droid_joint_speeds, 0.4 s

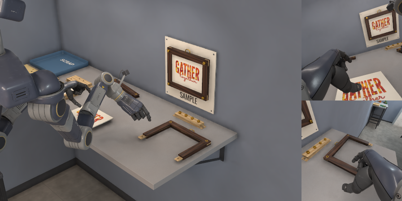R joints -30 42 1 66 -45 -98 113, 603 -82 1007, 46 4 -89, 9 -100 0, 48, tips 15 5 124, 15 91 125, 6 43 74, -10 40 66, -21 39 59. L joints 3 -7 14 116 41 -47 -15, 495 205 1037, 52 -37 -77, -85 -13 -51, 48, tips 15 -4 124, 15 -89 125, 6 -44 75, -10 -40 66, -21 -39 59. Torso joints 689. Base. Camera -514 -1364 1964, 60 65 -46, 73 -69 -3

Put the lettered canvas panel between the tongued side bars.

[-0.05, -0.53, -0.16, 0.70, 0.07, 0.38, -0.24, 0.70, 0.000, 0.020, 0.000, -0.001, -0.029, 0.000, 0.000, 0.000, 0.000, 0.000, 0.000, 0.000, 0.000, 0.000, 0.000, 0.29, 0.45, 0.36, -0.18, -0.03, -1.13, -0.30, 0.68, 0.000, -0.024, 0.000, 0.001, 0.022, -0.001, 0.000, -0.001, -0.006, 0.000, 0.000, -0.003, 0.000, 0.000, 0.000, 0.000, 0.000, 0.000, 0.000]
